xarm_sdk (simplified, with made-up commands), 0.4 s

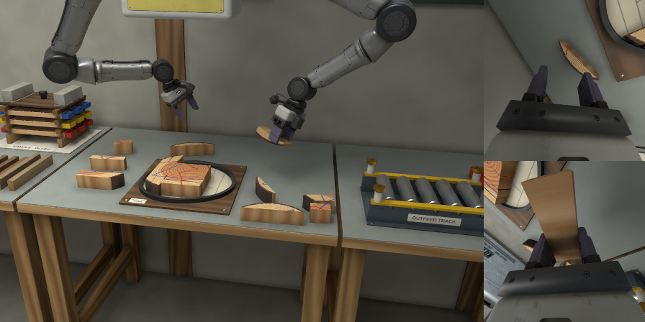R 61 -285 962, -9 35 -93, 76 -58 -29, 44. L 224 63 981, 18 -44 -88, -65 62 -44, 54. Base. Camera -1248 -352 1454, 91 13 -40, 15 -99 2
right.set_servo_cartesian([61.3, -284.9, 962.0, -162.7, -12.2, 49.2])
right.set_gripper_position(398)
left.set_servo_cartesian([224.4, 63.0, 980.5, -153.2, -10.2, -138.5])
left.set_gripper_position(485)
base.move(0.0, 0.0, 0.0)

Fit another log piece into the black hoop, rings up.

right.set_servo_cartesian([97.3, -192.5, 989.8, -151.9, -11.1, 31.9])
right.set_gripper_position(325)
left.set_servo_cartesian([219.7, 64.4, 1024.7, -140.5, -5.4, -165.4])
